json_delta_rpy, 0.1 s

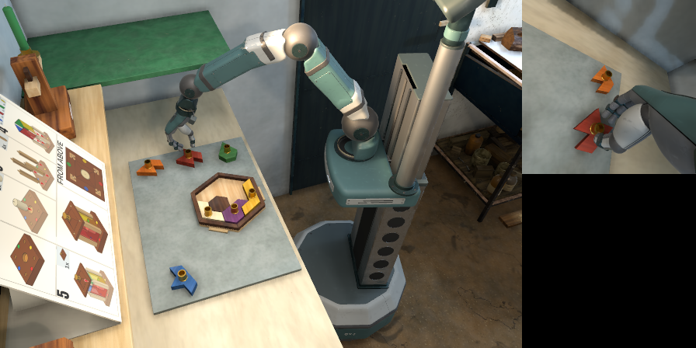R 632 -36 87, -29 3 -96, 95 -9 -29, 30, tips 15 24 124, 24 69 126, 6 69 125. Base. Camera 377 1042 1058, 0 -69 -72, -100 1 -1

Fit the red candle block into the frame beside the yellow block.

{"arm": {"position": {"x": 0.1, "y": -1.0, "z": -7.6}, "grip": 0.32}}
